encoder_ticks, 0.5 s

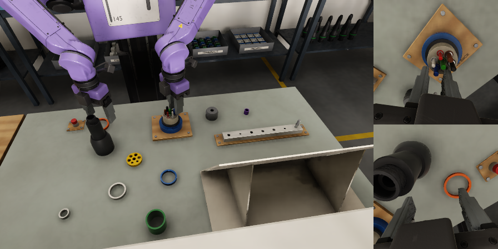R joints 134 24 30 113 -43 -54 102, 456 -165 91, 0 0 -100, -58 -82 0, 74. L joints 127 13 38 101 -37 -58 6, 482 83 91, 0 0 -100, -91 -41 0, 24. Torso joints 735. Base. Camera 1044 -5 601, -67 15 -72, 23 97 -2
3570,2325,2388,3330,1563,1434,3213,74,3490,2191,2481,3195,1631,1393,2114,24,735,0,0,2048

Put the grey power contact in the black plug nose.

3567,2323,2388,3327,1562,1435,3213,74,3561,2287,2477,3203,1690,1292,2098,24,737,0,0,2048
